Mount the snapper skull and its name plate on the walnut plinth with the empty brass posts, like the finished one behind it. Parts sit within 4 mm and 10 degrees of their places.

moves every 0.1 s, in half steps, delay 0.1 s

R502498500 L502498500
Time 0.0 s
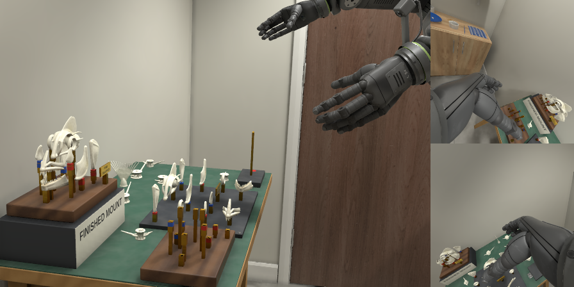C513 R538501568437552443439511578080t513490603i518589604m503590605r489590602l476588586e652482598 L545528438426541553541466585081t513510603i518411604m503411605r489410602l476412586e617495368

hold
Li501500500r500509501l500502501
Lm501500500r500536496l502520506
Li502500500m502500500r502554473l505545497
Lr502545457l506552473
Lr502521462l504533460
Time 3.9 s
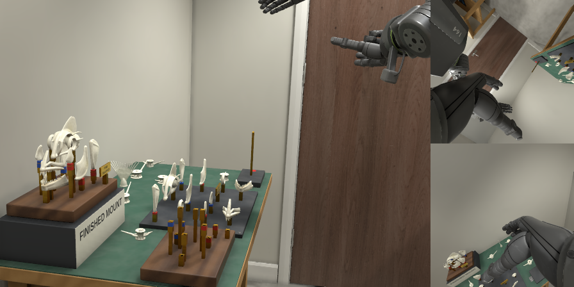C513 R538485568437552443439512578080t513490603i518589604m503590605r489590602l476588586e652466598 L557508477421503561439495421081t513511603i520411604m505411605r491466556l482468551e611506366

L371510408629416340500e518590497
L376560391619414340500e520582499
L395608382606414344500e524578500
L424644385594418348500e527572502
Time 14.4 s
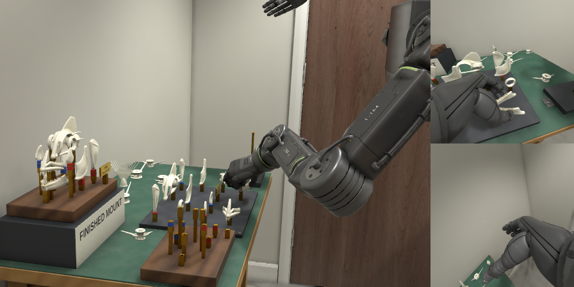C513 R543485632421552469470512595080t513490603i518589604m503590605r489590602l476588586e660465620 L521597555506581558599500490029t513483604i520440605m505441605r492466552l482467547e554565451

L485436443
L475448410502502500500t500493499r500499498l500499499e487460415
L466460386e494450392
L461468374e503442380
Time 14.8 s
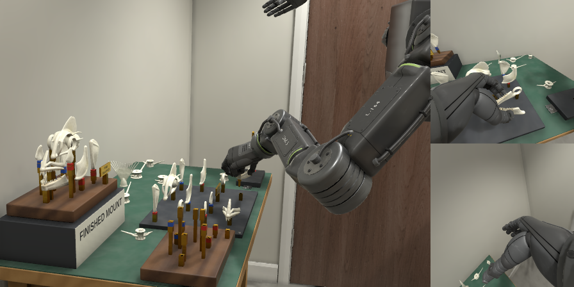C513 R543485632421552469470512595080t513490603i518589604m503590605r489590602l476588586e660465620 L518588543506581559599500489029t513483604i520440605m505441605r492466550l482466545e552559440

L459472368502500498500e513436381
L461474368e520432383
L461474368502500498500e526426389
L461472368e532420396
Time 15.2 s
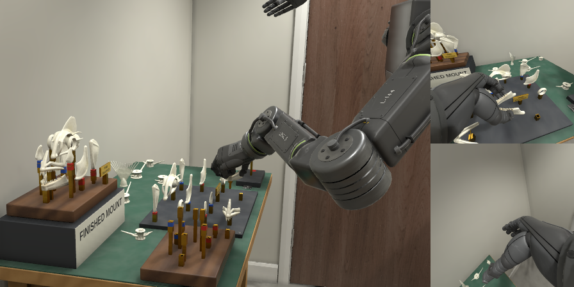C513 R543485631421552469470512595080t513490603i518589604m503590605r489590602l476588586e660465620 L511583522507580560599500489029t512483604i520440605m505441605r492466550l482466545e554548420

L459472368504500500500e535416404
L459472368e539412412
L461474368
L461474368502500498500
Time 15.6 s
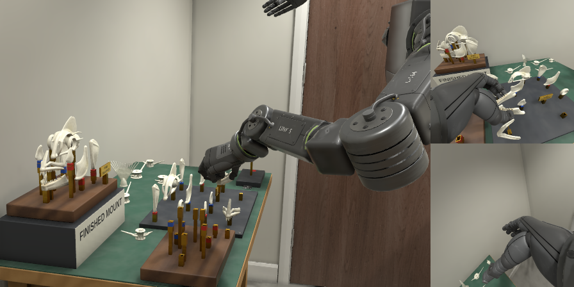C513 R543485631421552469470512595080t513490603i518589604m503590605r489590602l476588586e660465620 L505579503507579561599500489029t512483604i520440605m505441605r492466550l482466545e561534405

L461472368
L459472368
L459474368502500500500
L459478368504498500500
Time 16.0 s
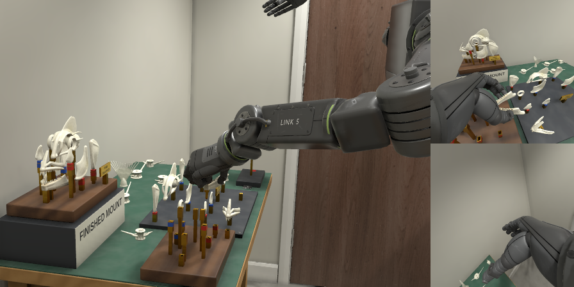C513 R543485631421552469470511595080t513490603i518589604m503590605r489590602l476588586e660465620 L497575478508578561599499489029t512483604i520440605m505441605r492466550l482466545e568521396

L461494372
L463514378
L469542402
L481566437
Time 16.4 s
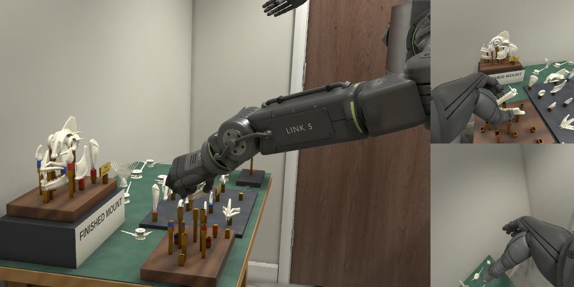C513 R543485631421552469470511595080t513490603i518589604m503590605r489590602l476588586e660465620 L491576458507577563599499490029t512483604i520440605m505441605r492466550l482466545e572517394

L494574470
L501568490t502493499r500499500
L502548498
hold
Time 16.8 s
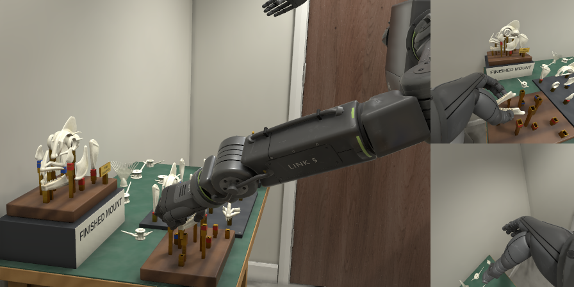C513 R543485631421552469470511595080t513490603i518589604m503590605r489590602l476588586e660465620 L490587454507577563599499489029t513483604i520440605m505442605r492465550l482466545e571522395

hold
hold
hold
hold
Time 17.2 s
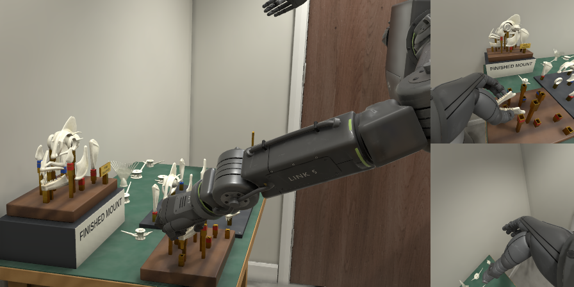C513 R543485631421552469470511595080t513490603i518589604m503590605r489590602l476588586e660465620 L490589455507577563599499490029t513483604i520440605m505442605r492465550l482466545e570523395

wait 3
L502498502
Lt500493499i500504500
hold
hold
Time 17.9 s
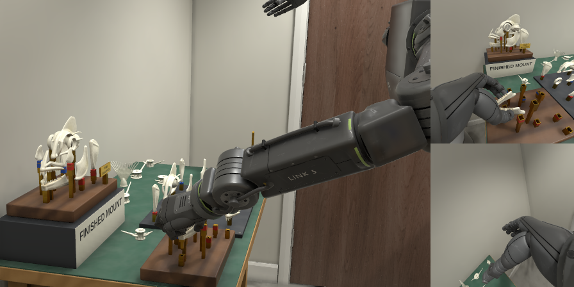C513 R543485631421552469470511595080t513490603i518589604m503590605r489590602l476588586e660465620 L490589455507578563599499490029t513483604i520440606m505442605r492465550l482466545e570523396

hold
L502500500
L502504498500500502500
L504508498498502504500
